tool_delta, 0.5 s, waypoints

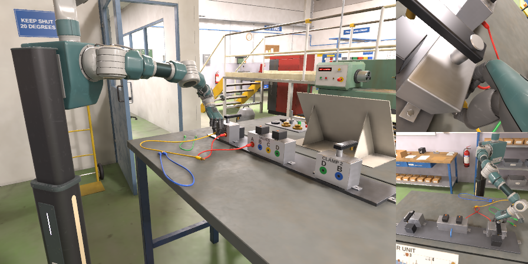R 92 359 1340, -7 100 2, 49 5 -87, 16, tips 14 32 124, 23 63 125, 6 63 125, -10 43 56, -22 42 51. Base. Camera 415, -1 26 97, 100 2 0

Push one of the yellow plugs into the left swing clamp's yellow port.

R486501505503533512506t501497500i501503501m500502500r500497507l501498508 B500500500
